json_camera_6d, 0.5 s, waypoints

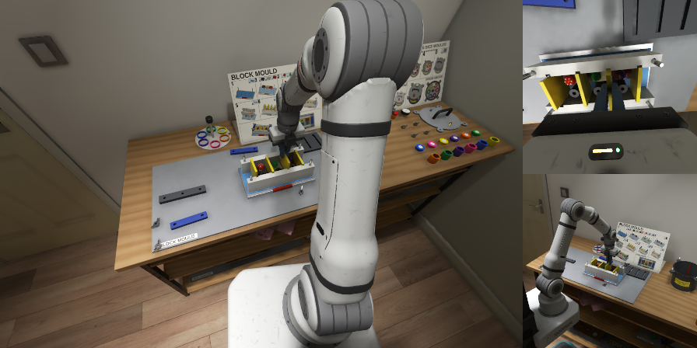R 85 -75 782, 1 63 77, 95 -24 18, 7. Base. Camera 678, 0 -63 -77
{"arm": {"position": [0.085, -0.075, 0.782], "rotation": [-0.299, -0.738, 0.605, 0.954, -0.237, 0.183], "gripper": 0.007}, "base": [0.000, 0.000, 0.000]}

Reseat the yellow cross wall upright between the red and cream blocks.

{"arm": {"position": [0.085, -0.059, 0.802], "rotation": [-0.299, -0.738, 0.604, 0.954, -0.237, 0.183], "gripper": 0.000}, "base": [0.000, 0.000, 0.000]}
